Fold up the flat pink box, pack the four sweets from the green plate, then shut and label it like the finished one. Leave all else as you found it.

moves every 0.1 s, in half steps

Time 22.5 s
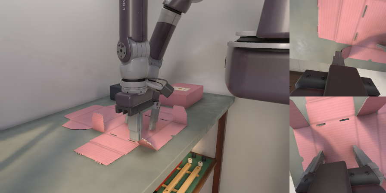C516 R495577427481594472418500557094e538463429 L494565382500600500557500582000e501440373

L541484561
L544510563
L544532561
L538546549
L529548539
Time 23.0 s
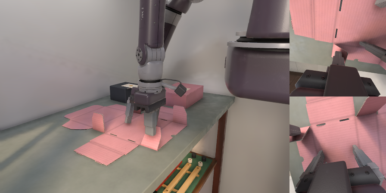C516 R495577427481594472418500557094e538463429 L504571397500600500557500582000e511445384

L519544523
L510534510
L503518503
hold
hold
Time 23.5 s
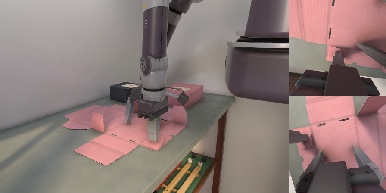C516 R495577427481594472418500557094e538463429 L506576400500600500557500582000e513451388

R502518496 L506500494500518500500
R502522496 L513494488500538500500
L522490479500556500500
L520484478500566500500
L523484475499570499500
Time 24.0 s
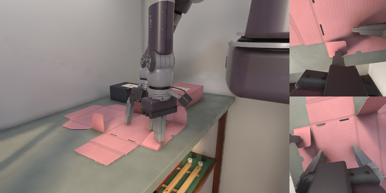C516 R495577427481594472418500557094e538463429 L510574396500600500586500551000e515448387

L523486472499572499500
L521488472499570499500
L519492471500570500500
L512494472500570500500
L504496472499570499500
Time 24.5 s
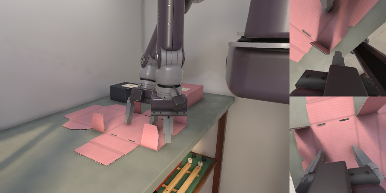C516 R495577427481594472418500557094e538464429 L515571388500600500599500489000e520445381

L489500474499568499500
L478504477500566500500
L478502482500552500500
L482502490500536500500
L483502502500518500500
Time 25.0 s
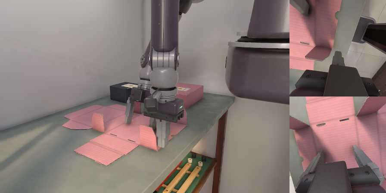C516 R495577427481594472418500557094e538463429 L511572384500600500583500444000e516446377

L481502512
L481500515
L483500511499500501500
L490500507
L493500507500500500500
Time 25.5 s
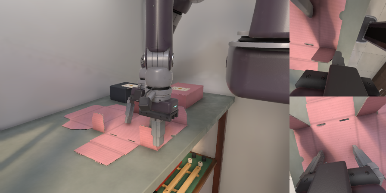C516 R495577427481594472418500557094e538464429 L508572385500600499582500443000e513446379

hold
hold
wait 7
L496500504
L493494507
L490486510
